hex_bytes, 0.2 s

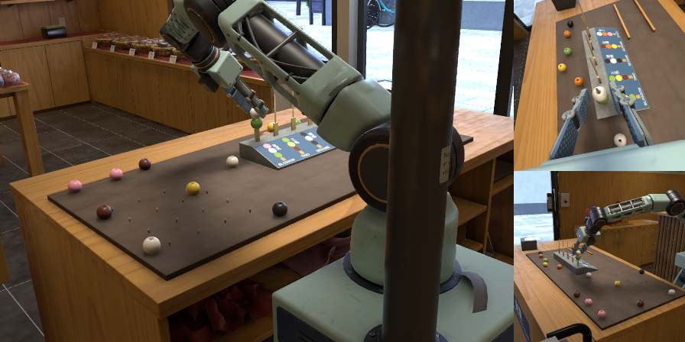R -24 327 1312, 51 73 46, 66 1 -75, 41. Base. Camera 468, -2 35 94, 100 5 0

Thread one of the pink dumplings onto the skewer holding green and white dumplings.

8707FF77D800800800B47800800800
